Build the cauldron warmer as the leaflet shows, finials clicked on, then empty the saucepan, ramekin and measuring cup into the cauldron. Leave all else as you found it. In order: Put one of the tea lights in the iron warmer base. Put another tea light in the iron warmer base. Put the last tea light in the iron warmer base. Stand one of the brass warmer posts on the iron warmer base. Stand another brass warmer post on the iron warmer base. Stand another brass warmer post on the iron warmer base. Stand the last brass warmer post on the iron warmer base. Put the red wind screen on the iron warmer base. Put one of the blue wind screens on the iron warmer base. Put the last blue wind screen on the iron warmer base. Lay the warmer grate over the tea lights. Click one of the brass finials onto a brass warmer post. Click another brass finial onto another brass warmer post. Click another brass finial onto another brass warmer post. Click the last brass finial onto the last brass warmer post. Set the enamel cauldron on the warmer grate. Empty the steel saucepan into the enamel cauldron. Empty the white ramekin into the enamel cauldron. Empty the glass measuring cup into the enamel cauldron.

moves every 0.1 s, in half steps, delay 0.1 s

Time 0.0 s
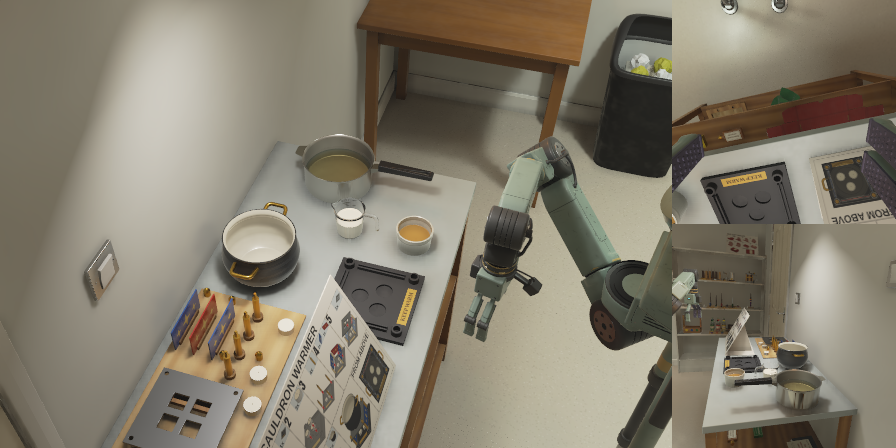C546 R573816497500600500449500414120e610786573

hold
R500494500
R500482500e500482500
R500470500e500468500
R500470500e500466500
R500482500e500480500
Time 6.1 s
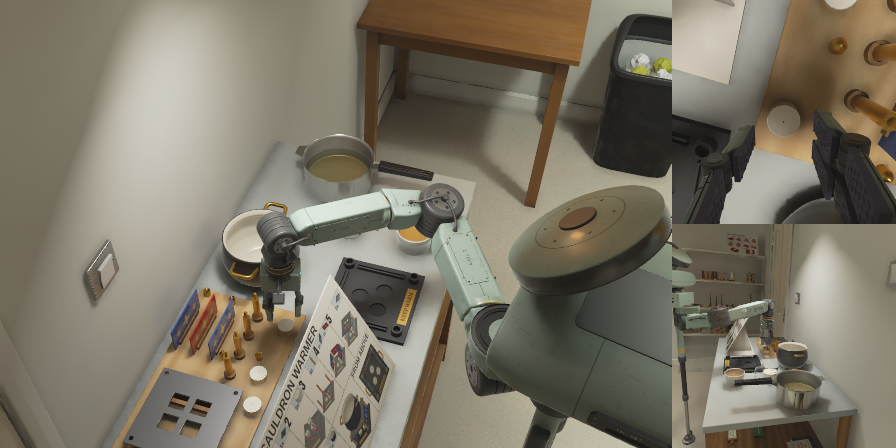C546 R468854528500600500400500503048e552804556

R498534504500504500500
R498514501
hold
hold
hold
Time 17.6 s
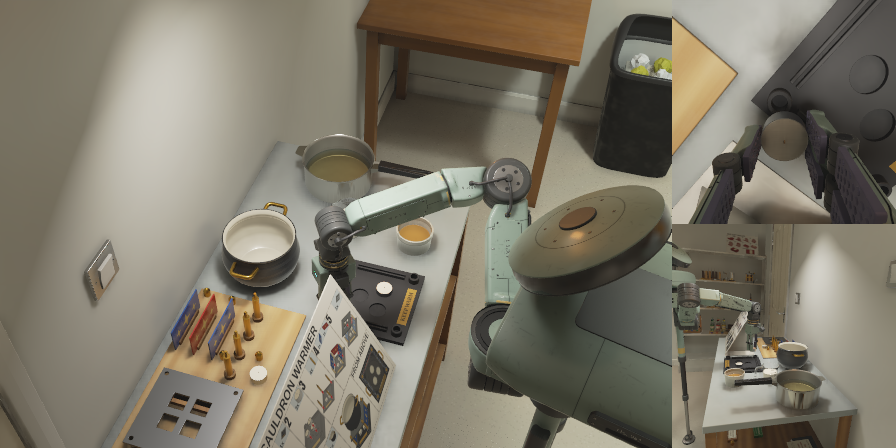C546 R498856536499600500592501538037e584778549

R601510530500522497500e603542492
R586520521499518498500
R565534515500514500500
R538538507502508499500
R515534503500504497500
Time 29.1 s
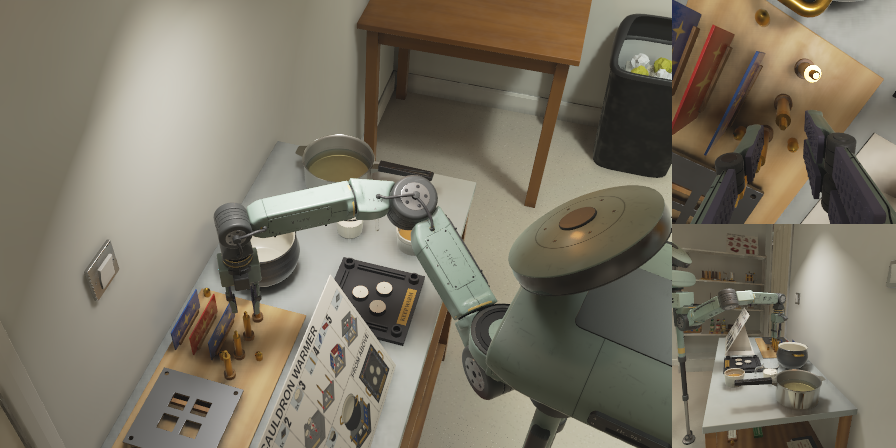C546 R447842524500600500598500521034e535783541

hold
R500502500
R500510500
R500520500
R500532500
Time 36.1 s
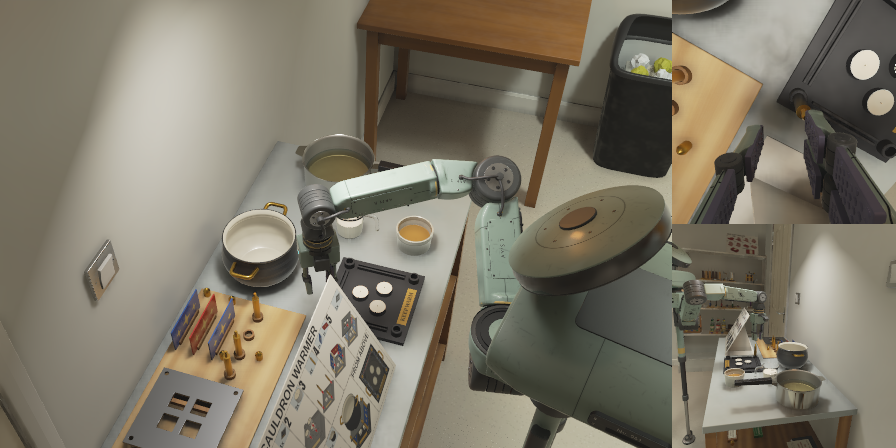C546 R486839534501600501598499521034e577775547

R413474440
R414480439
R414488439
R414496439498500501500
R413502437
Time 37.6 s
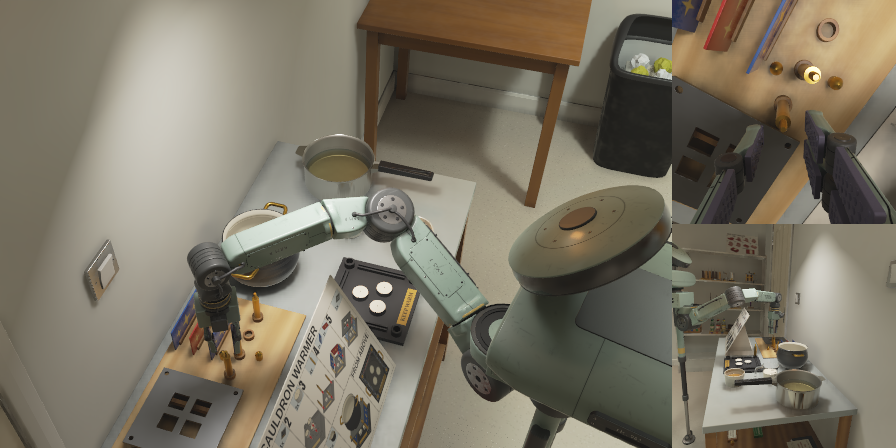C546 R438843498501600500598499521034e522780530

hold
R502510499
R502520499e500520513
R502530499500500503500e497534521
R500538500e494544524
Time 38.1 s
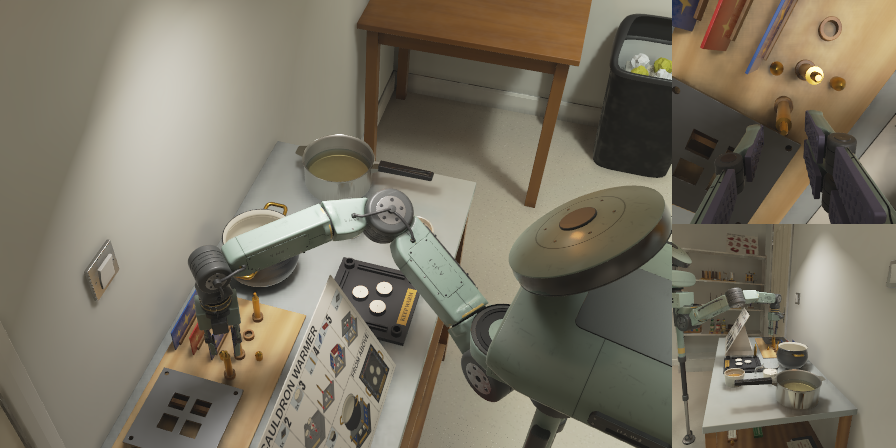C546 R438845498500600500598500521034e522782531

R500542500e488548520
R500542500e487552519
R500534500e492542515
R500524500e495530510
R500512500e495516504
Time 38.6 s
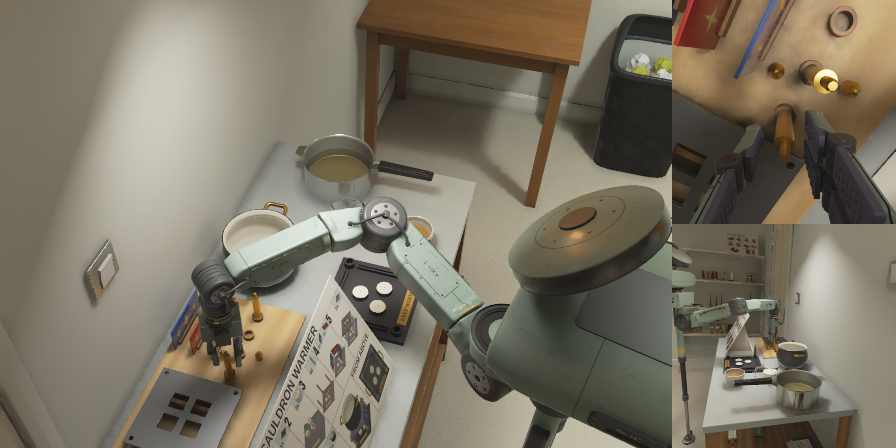C546 R438855498499600500598501521034e520794536

hold
hold
R500500500500500500474
hold
hold
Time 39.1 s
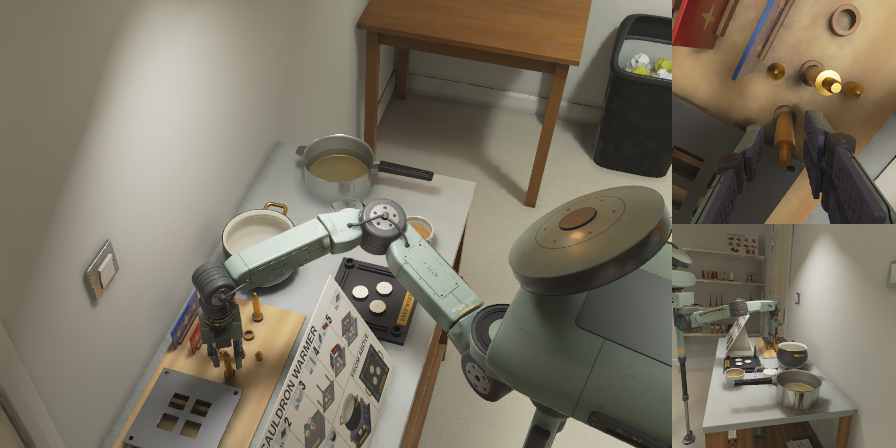C546 R438856498499600500598501521032e520796537

hold
hold
hold
hold
hold
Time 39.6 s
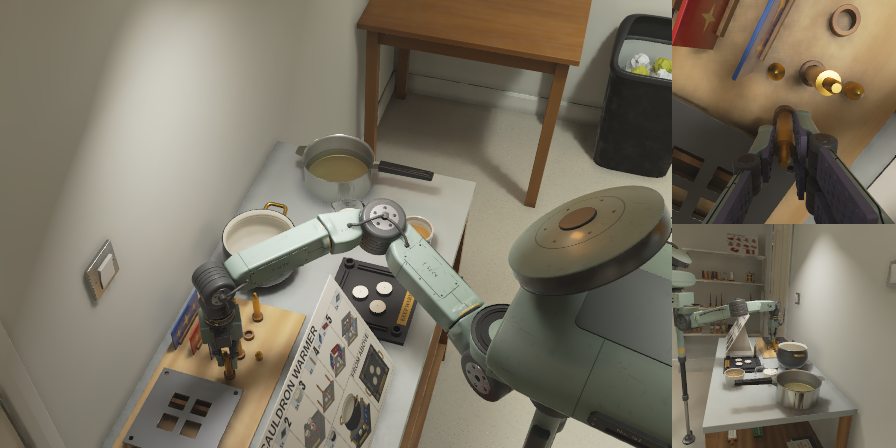C546 R438856498499600500598501521015e520796537

R500498500
R500488500
R500472500
R504446502
R510428505
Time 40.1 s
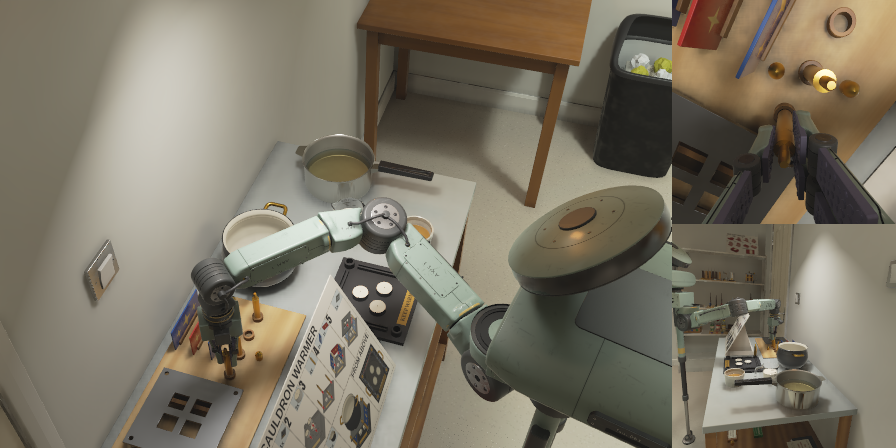C546 R438852498499600500598501521014e520794536

R528426518
R550440534
R568454550e564502545
R580462558e572512551
R586468561e581504547
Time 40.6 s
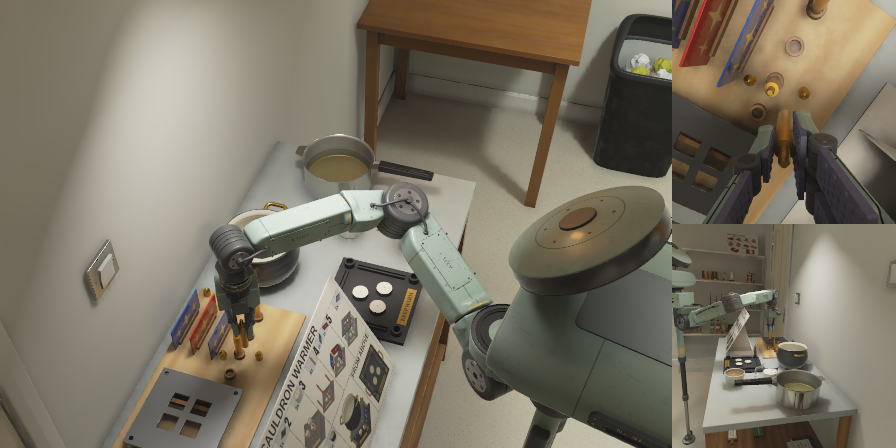C546 R450836506499600500598501521014e530788541

R587468560
R590470557500500497500
R592474553
R598478551
R600484544
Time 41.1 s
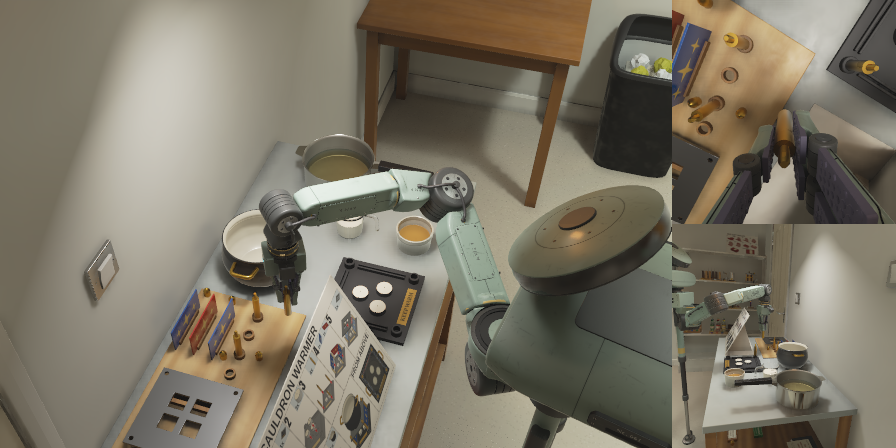C546 R473829522499600500598501520014e554787551

R605494537
R605502529
R606510517e608510501
R608518511
R605526500
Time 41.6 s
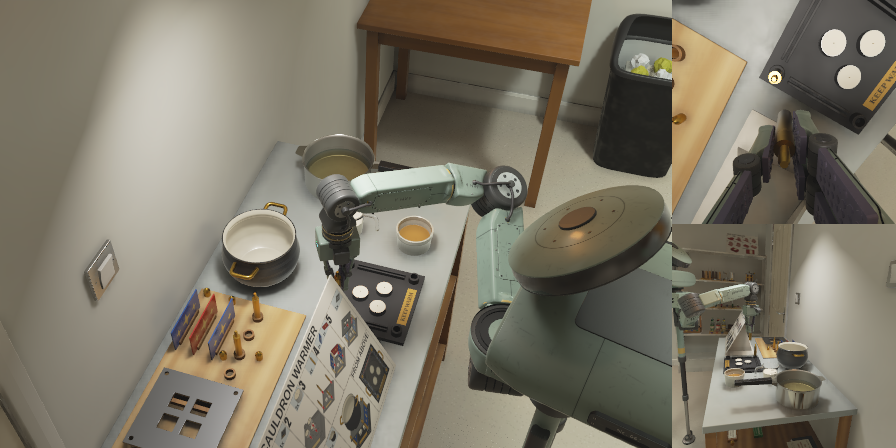C546 R501829530499600501598501520014e582789554

R603534492
R602540484
R597546481e600530473
R574556482e579530475
R551562483
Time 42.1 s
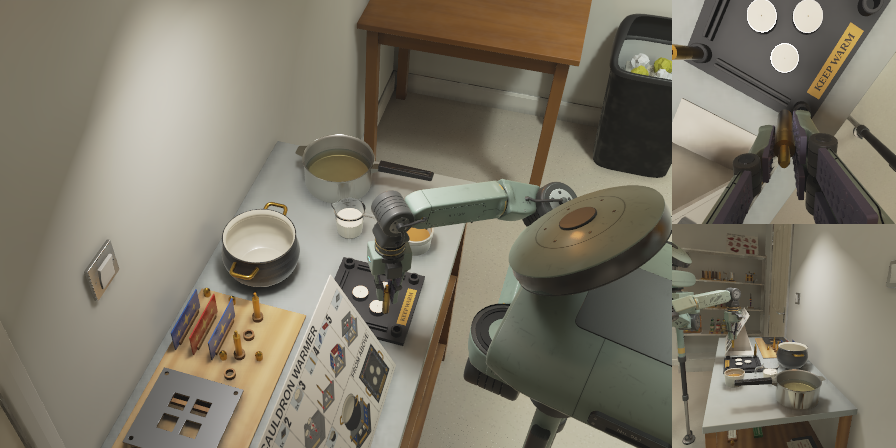C546 R527839527499600501598500520014e610797550

R525552492
R510536497
R502518499
hold
hold
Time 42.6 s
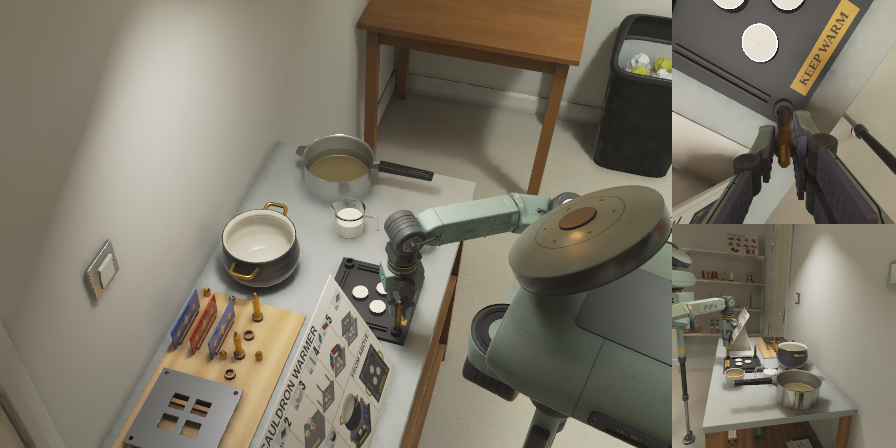C546 R532849525500600500598500521014e618803548

hold
R500502503
R498506504498500501500
R497510503
R498510501
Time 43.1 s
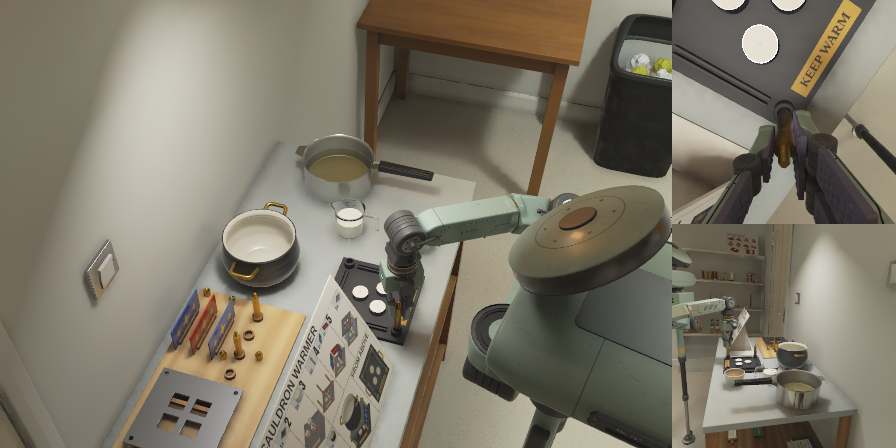C546 R531850526499600500598501520014e618803548

R500510500
R500510500
R500512500
R500512500
R500510500
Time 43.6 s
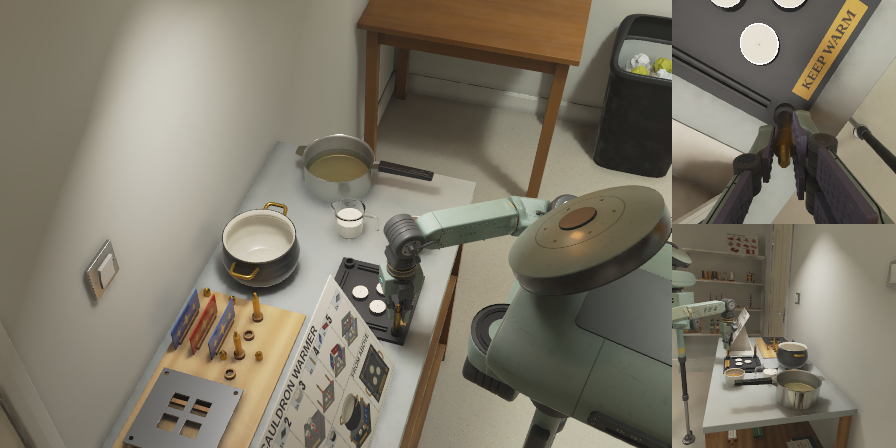C546 R531853526499600499598501521014e618805549

R500510500
R500512500
R500508500
R500504500
hold
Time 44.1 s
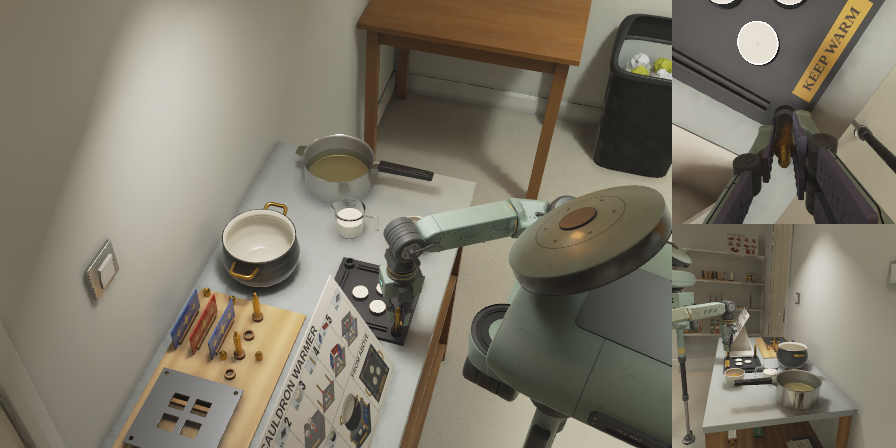C546 R531855526499600500598501521014e618806549

hold
R500504500500500500513
hold
hold
hold
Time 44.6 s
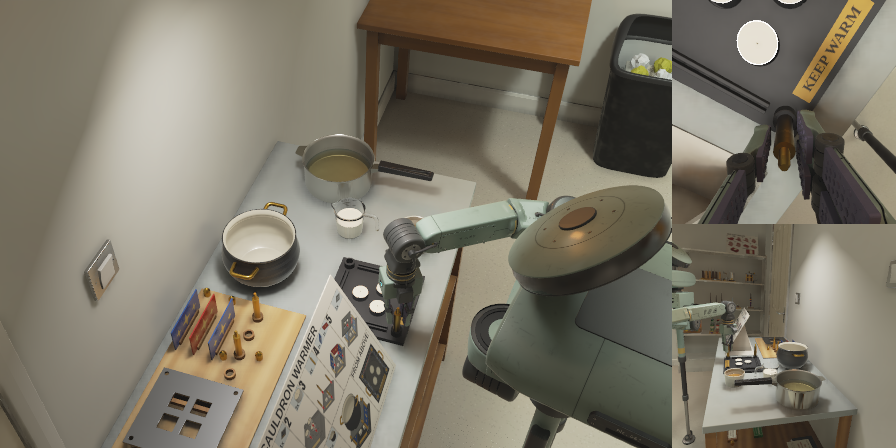C546 R531856526499600500598501521026e618806549

R500500500
hold
R500494500
R500480500
R501458502
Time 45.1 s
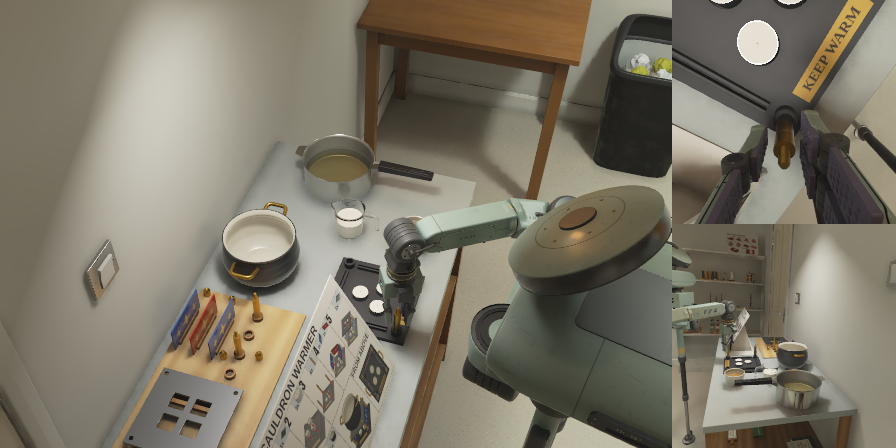C546 R531855526499600500598501521028e618806549

R500434500
R488424505500500500507
R468432511
R440448519
R414462525
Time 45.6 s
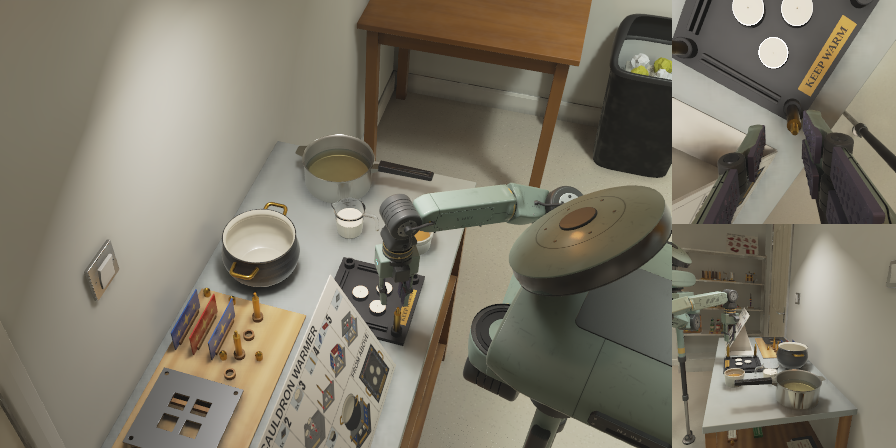C546 R527838528499600500598501520034e615798548

R399472526
R393478522
R392482515
R390484506
R388490498
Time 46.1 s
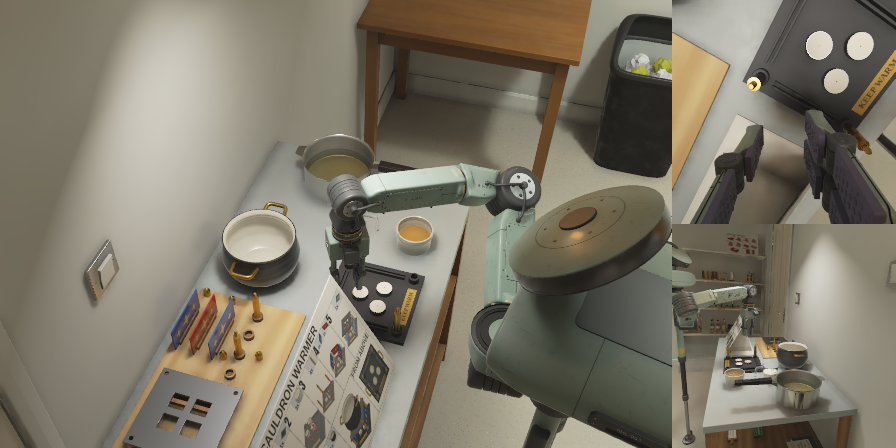C546 R500831533500600499598500521035e589788553

R386496489
R391502479
R393506473
R394510464
R399516457
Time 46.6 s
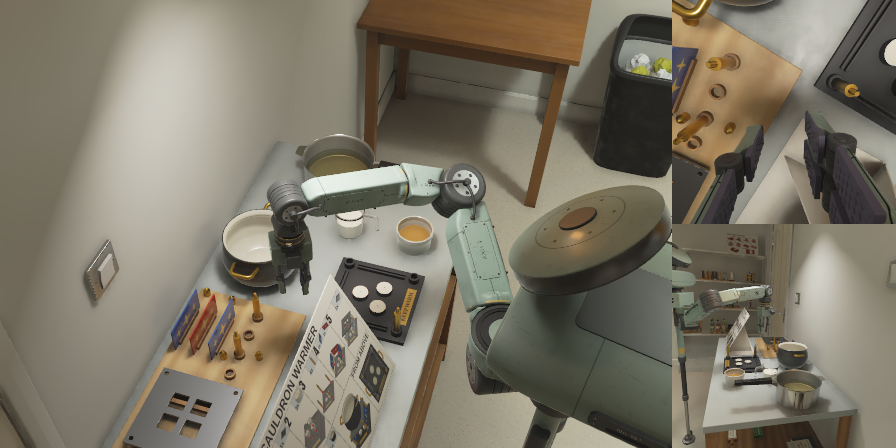C546 R471831528500600499598500521035e560784551

R401520450501500502500
R402522446
R414526447
R430530454501500502500
R453534472
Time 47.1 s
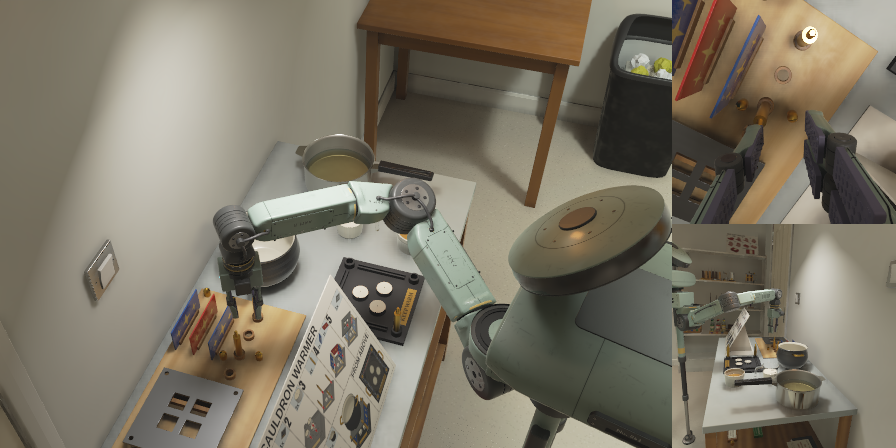C546 R447836514500600499598500521035e534786542

R476534487
R493526495
hold
hold
hold
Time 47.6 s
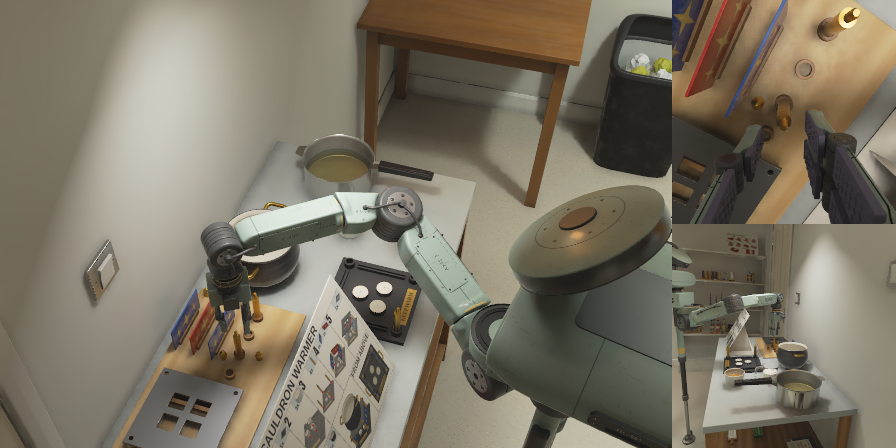C546 R442842511500600500598500521035e528789540

R500504500
R500514500
R500526500
R500536500
R500542500
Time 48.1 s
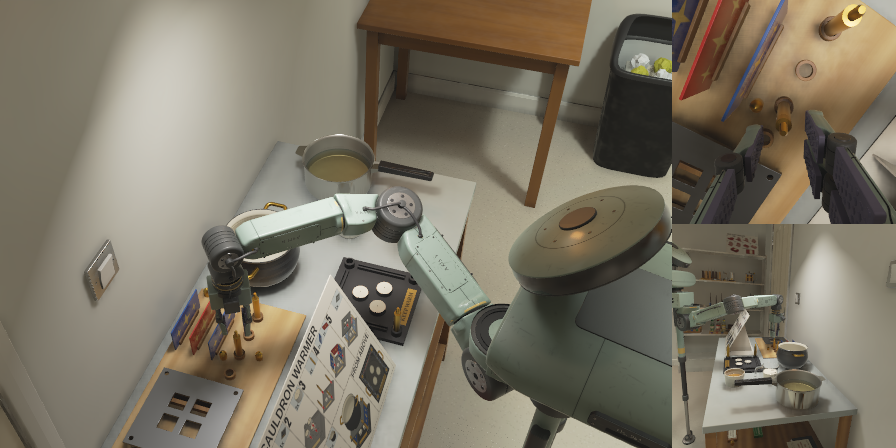C546 R442846511500600500598500521035e528790540

R500544500
R500538500
R500530500
R500518500500500500474
hold
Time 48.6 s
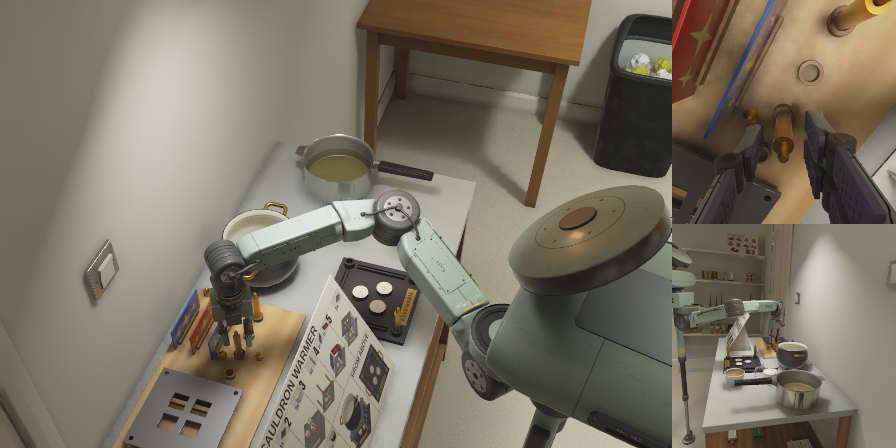C546 R442855511500600500598500521035e527795542

hold
R500500500
hold
hold
hold
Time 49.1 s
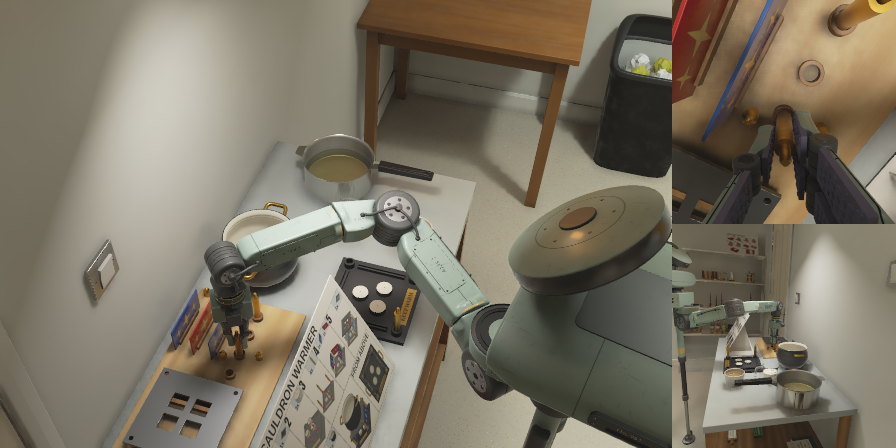C546 R442856511500600500598500521015e527795542

hold
R500494500
R500484500
R500472500
R503466503
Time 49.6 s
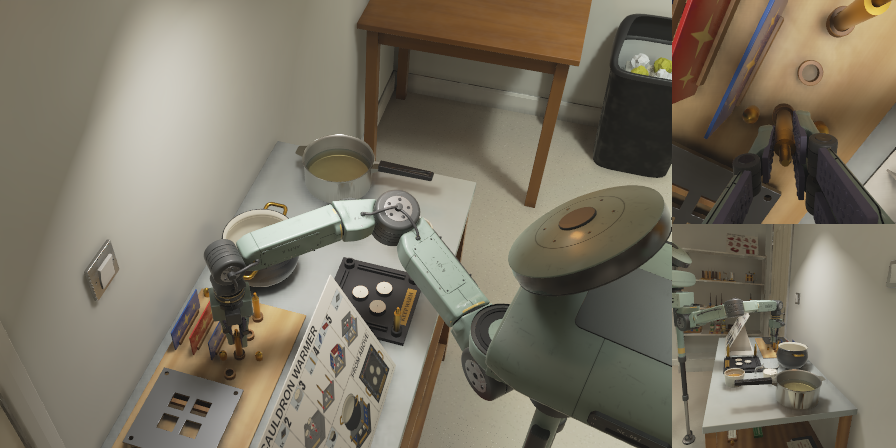C546 R442854511500600500598500520014e528795542

R512466511
R523468525
R542468543
R560470562
R573472574
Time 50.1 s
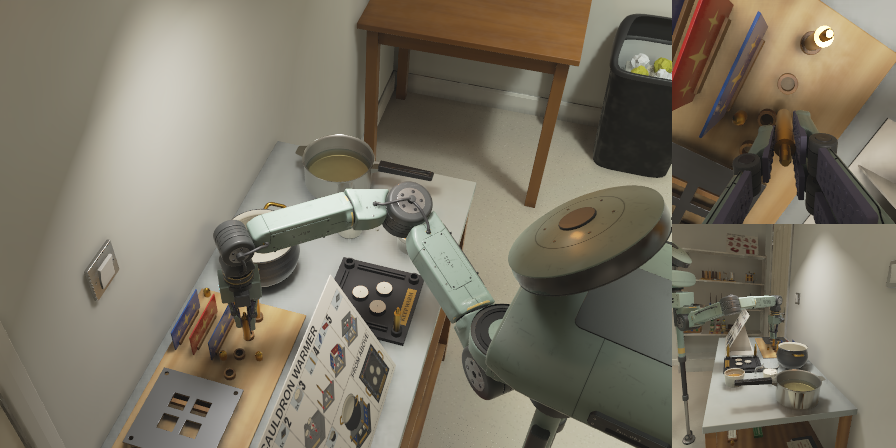C546 R449845518499600500598501521014e533790544

R577476579
R577478579
R578482580
R577488579
R578492583
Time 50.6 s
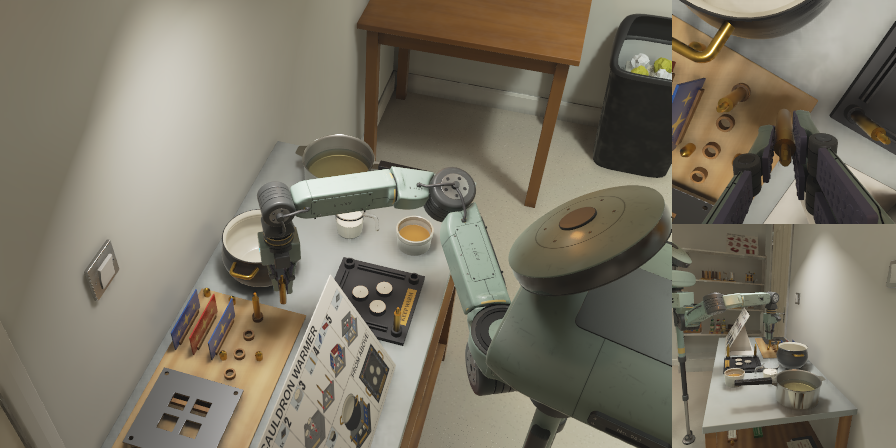C546 R469840539499600500598501521014e556788552

R578498580
R580502582
R578504580
R577508582
R576514580
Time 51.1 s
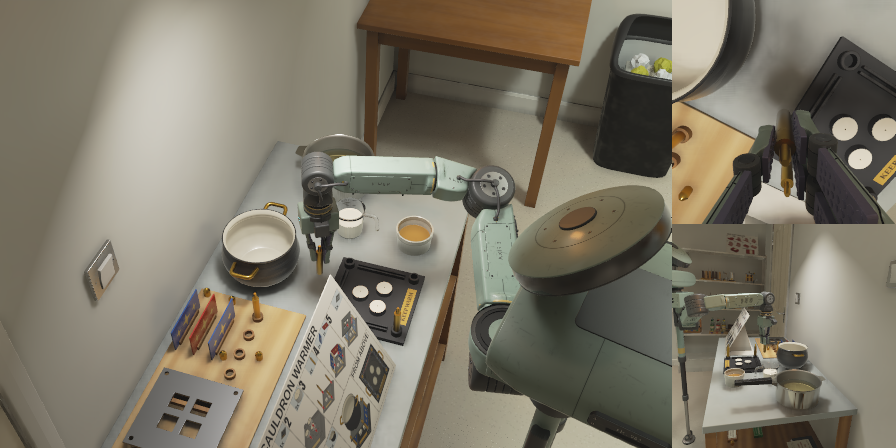C546 R489840561499600500598501521014e577789555

R573518574
R560520562
R542524543
R523526525
R508526509
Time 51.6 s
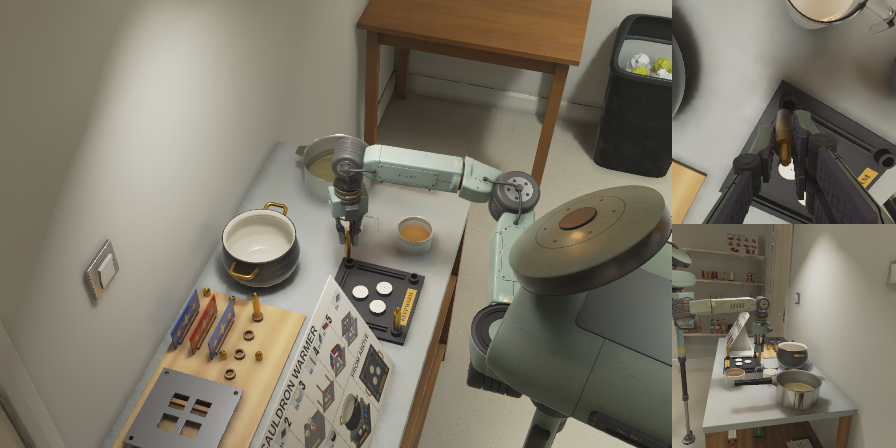C546 R505845577500600500598500520014e591794555

R501520502
hold
hold
R500498500
hold
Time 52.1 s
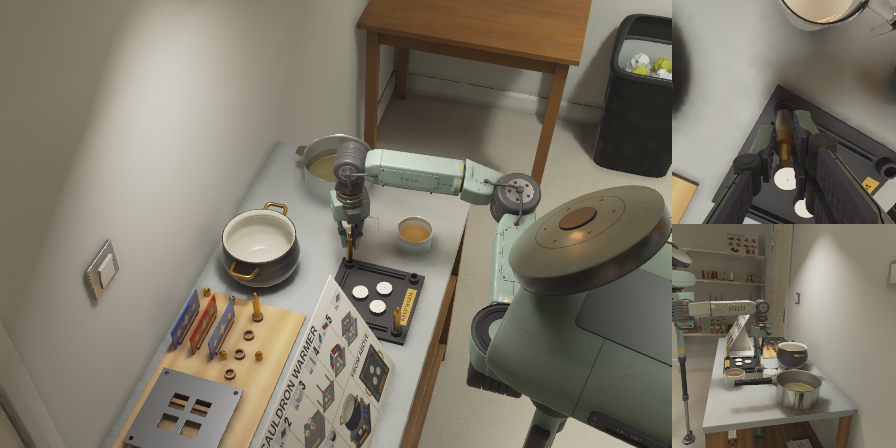C546 R505849577500600500598500521014e592796556

R500502500
R500506497500500497500
R500510497
R499510498
R500512500
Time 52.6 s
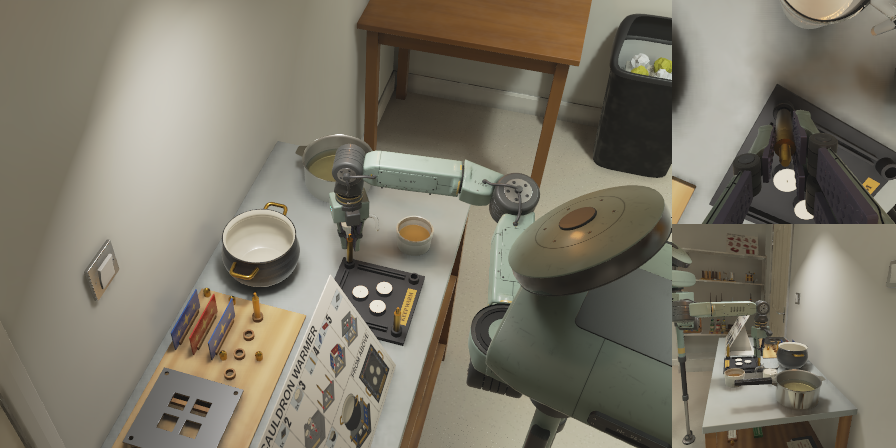C546 R505850577501600500598499521014e592796556

R500512500
R500510500
R500510500
R500510500
R500510500
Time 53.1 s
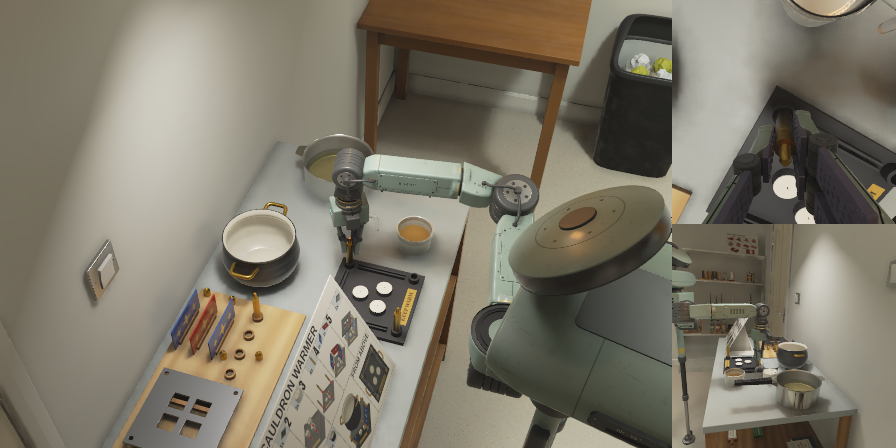C546 R505853577501600500598499521014e592797556

R500510500
R500510500
hold
hold
R500506500500500500513
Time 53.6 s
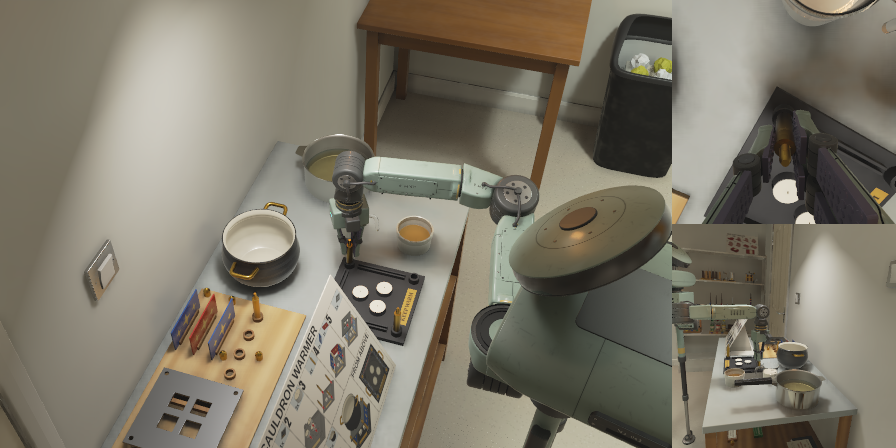C546 R505855577501600500598499521014e592798556

hold
hold
hold
hold
hold
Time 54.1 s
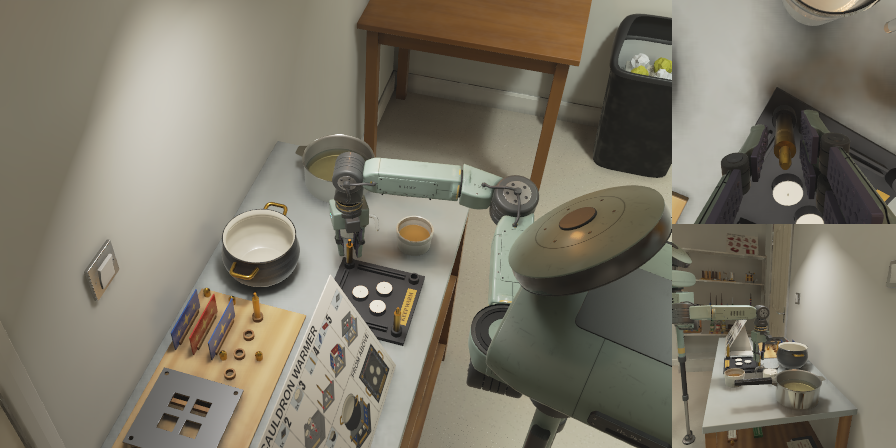C546 R505856577501600500598499521028e592798556

R500494500
R500482500
R500462500
R500440500
R492434494500500500507
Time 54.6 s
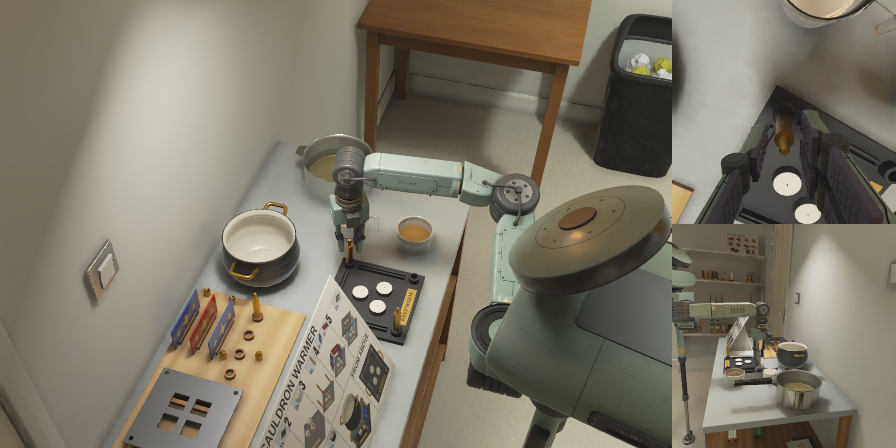C546 R505850577501600500598499521028e592797556

R477444482
R456458469
R436462455
R421466444
R418474441
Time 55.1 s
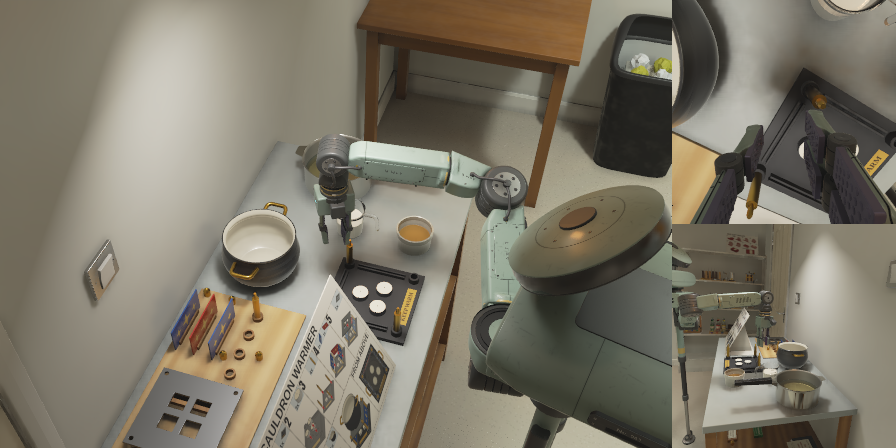C546 R495837570501600500598499521035e584789554

R414480439
R413488437
R413496437
R413502437500498503500
R414510439
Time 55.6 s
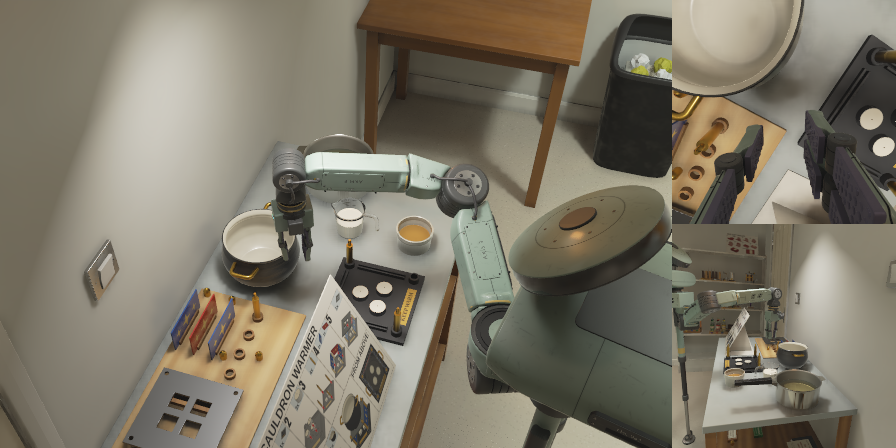C546 R472833553501600500598499521035e563785552

R414518439
R424524444
R436528452
R459528470
R480530486
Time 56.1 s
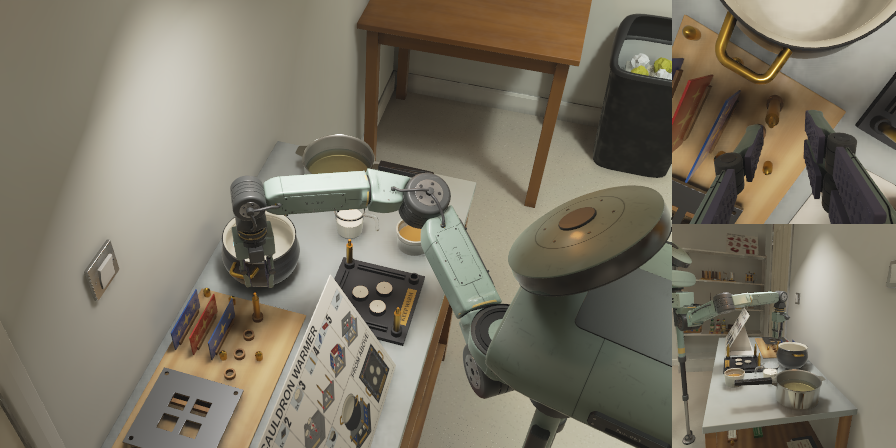C546 R453839538501600500598499521035e543787547

R495522497
R500510500
R500502500
hold
hold
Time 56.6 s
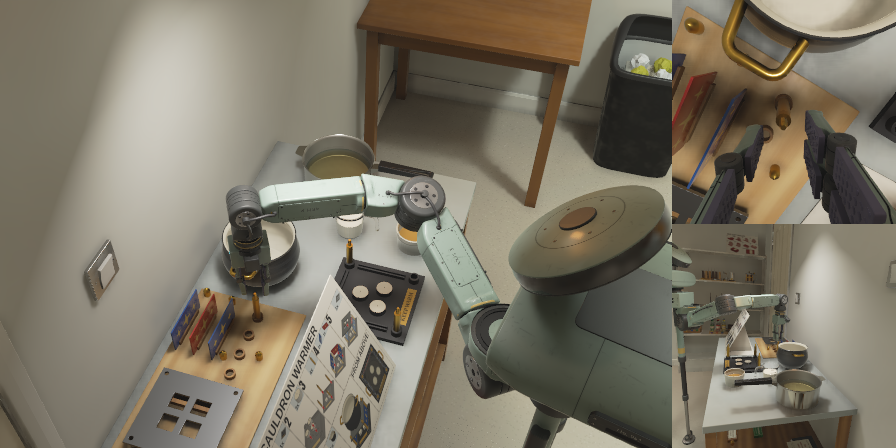C546 R451842537500600500598500521035e540789547

R500504500
R500512500
R498524501
R498536501
R500542500
